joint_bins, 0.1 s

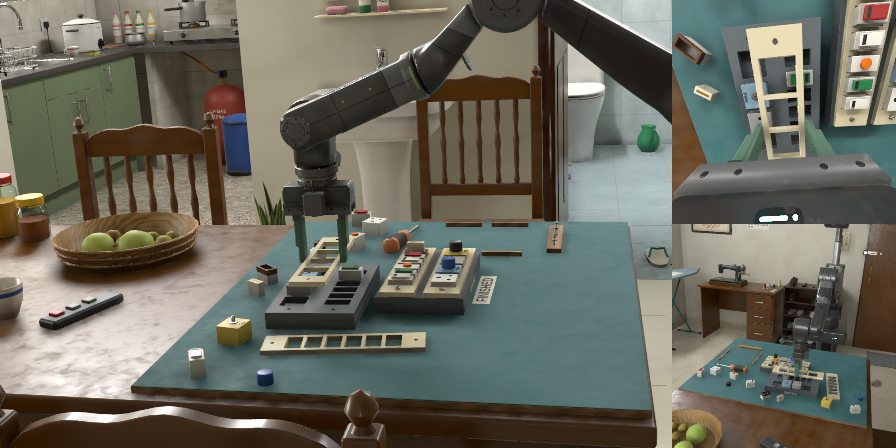R joints 3 68 44 0 68 88, 751 -101 102, -1 0 -100, -100 2 1, 57. Torso joints 479. Base. Camera 413 1401 573, 20 -94 -26, -98 -19 -7

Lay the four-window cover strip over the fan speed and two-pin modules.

130 136 113 128 136 126 109 128 128 128 128
